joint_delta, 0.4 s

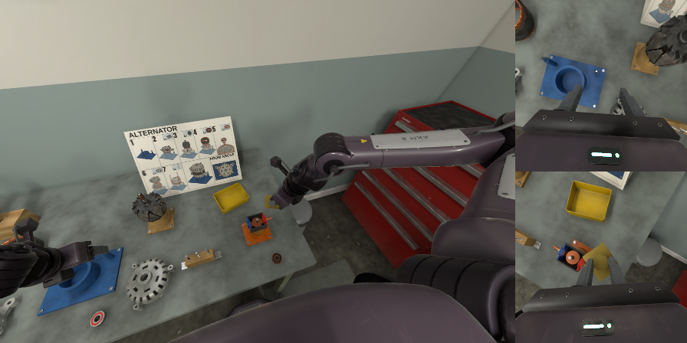R joints 113 66 -125 132 -51 -13 -65, 426 -170 154, 34 23 -91, 57 -82 1, 28. L joints 64 96 -74 130 -61 -22 -51, 409 392 145, 42 8 -90, 17 -99 0, 70. Torso joints 766. Base. Camera 130 -7 658, 64 -21 -74, -30 -95 1

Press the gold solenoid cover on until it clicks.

R489568522553483555329472 L500499500499499500500500 B500500500
